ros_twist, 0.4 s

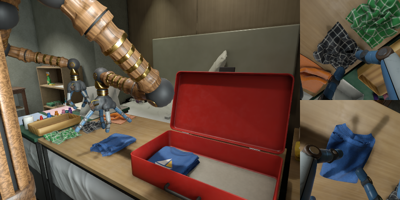R 407 54 126, -4 -2 -100, 37 93 -3, 47, tips 0 -34 178, 144 0 159, 0 32 177, -144 0 159. L 483 435 178, 0 -1 -100, -100 -6 0, 40, tips 0 30 179, 146 0 158, 0 -30 178, -146 0 157. Base. Camera -184 -768 502, 75 63 -23, 64 -77 -4

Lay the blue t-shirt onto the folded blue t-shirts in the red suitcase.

right_twist: {linear: {x: 0.075, y: 0.006, z: -0.014}, angular: {x: -0.04, y: 0.05, z: -0.67}}
right_gripper: {position: 0.055}
right_thumb: {thumb_x: 0.000, thumb_y: 0.000, thumb_z: 0.000}
right_index: {index_x: 0.000, index_y: 0.000, index_z: 0.000}
right_middle: {middle_x: 0.000, middle_y: 0.000, middle_z: 0.000}
right_ring: {ring_x: 0.000, ring_y: 0.000, ring_z: 0.000}
left_twist: {linear: {x: 0.000, y: 0.000, z: 0.000}, angular: {x: 0.00, y: 0.00, z: 0.00}}
left_gripper: {position: 0.041}
left_thumb: {thumb_x: 0.000, thumb_y: 0.000, thumb_z: 0.000}
left_index: {index_x: 0.000, index_y: 0.000, index_z: 0.000}
left_middle: {middle_x: 0.000, middle_y: 0.000, middle_z: 0.000}
left_ring: {ring_x: 0.000, ring_y: 0.000, ring_z: 0.000}
cmd_vel: {linear: {x: 0.000, y: 0.000}, angular: {z: 0.000}}
